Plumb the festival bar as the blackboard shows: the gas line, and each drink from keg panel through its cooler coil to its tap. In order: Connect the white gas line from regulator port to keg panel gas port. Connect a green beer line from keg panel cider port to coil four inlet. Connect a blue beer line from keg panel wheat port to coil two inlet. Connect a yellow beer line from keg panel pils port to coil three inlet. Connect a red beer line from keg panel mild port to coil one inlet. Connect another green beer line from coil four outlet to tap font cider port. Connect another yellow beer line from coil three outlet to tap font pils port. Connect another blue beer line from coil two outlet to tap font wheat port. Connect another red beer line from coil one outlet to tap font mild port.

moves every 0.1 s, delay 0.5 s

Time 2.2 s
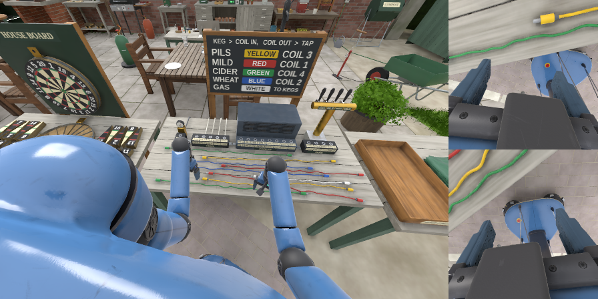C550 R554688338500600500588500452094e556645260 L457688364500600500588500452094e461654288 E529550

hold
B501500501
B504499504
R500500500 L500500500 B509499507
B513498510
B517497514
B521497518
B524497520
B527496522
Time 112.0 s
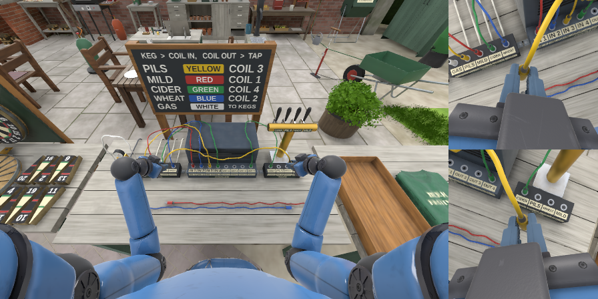C550 R576650354483577562588484545015e564655259 L438650351516578561589515458015e446655256 E500550

R468467512504504506500 L542467514505496494500
R469472519503503505500 L541472520503497496500
R472480525503502503500 L536480527502498497500
R483503530 L522502531
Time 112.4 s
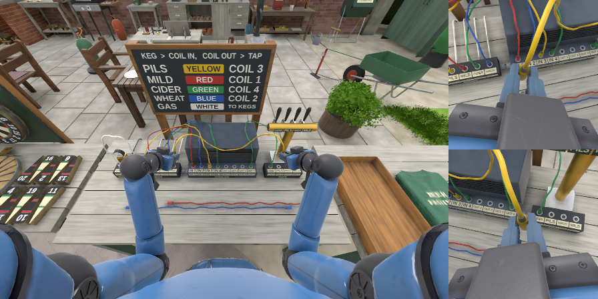C550 R563634355480566573595494531015e562655261 L456633354520566572595505469015e448655259 E500550

R493526530 L508526530
R499542522 L500542521
R500550512 L498551512
R501554505 L499554506
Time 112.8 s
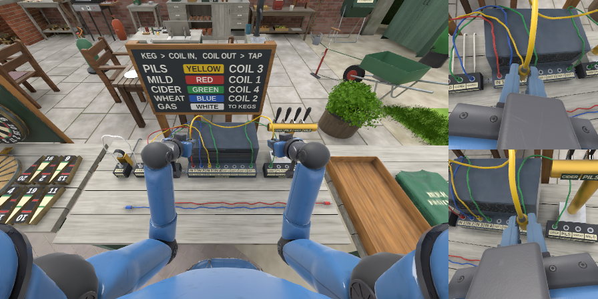C550 R549621363479560577597500526015e559651272 L473621363520561577597500475015e455651273 E500550

R502555503 L499555503
R504555502 L501555502
R505555502 L503555501
R509553501 L510553501
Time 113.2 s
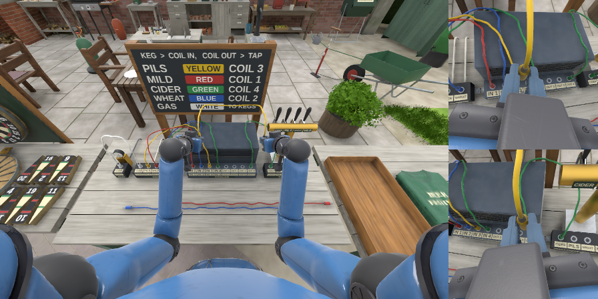C550 R547638373479560577596500526015e558653266 L476637373521561577597499475015e454653267 E500550

R514548500 L519549500
R523538499 L532538499
R532526499 L544526498
R536515500 L551514500
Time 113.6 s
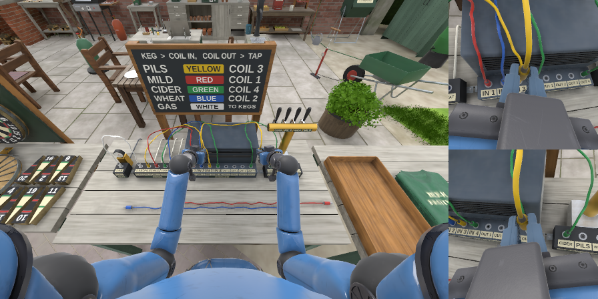C550 R548662375479560577596500526015e558656256 L477661375520561577597500475015e452655257 E500550

R538508501 L553508501
R538504503 L554504503
R537503505 L553503505
R536505511 L551504510
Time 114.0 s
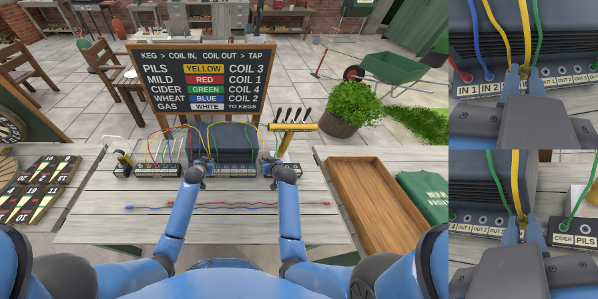C550 R558679375479560577596500526015e559656252 L490679375520560577597500475015e454655255 E500550

R533509515 L548508515
R525518516 L536518516
R516527514 L523527513
R508526508 L510527507
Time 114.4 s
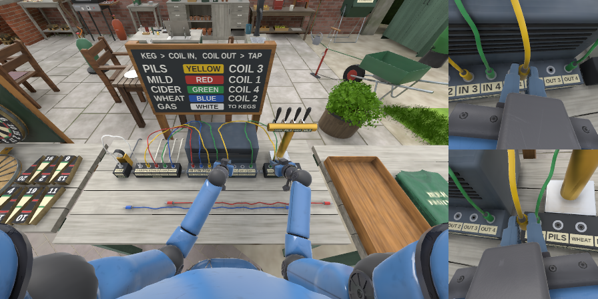C550 R574682377479560577596500526015e562655256 L514682377520561577597500475015e462653263 E500550

R502519502 L502520502
R499509499 L498510500
hold
R500499499
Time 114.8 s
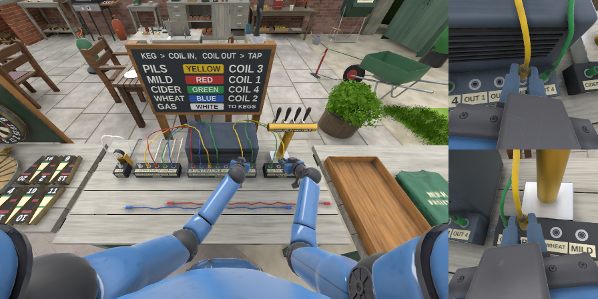C550 R585690383479560577596500527015e566653264 L530689383520561577597500475015e472648273 E500550

hold
hold
L500500500
R500501500 L500502499
